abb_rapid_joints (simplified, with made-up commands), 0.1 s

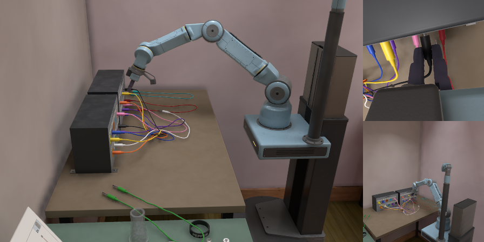R joints 22 48 21 69 -30 47 -11, 757 -122 131, 42 -1 -91, -2 -100 0, 12. Torso joints 511. Base. Camera 621 1566 748, -6 -90 -43, -100 6 1
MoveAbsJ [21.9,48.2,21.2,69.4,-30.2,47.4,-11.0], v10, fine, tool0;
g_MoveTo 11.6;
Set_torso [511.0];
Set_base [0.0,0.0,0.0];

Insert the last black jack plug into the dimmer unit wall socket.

MoveAbsJ [20.8,50.8,20.9,64.3,-30.7,49.7,-12.3], v300, fine, tool0;
g_MoveTo 0.0;
Set_base [0.0,0.1,0.0];
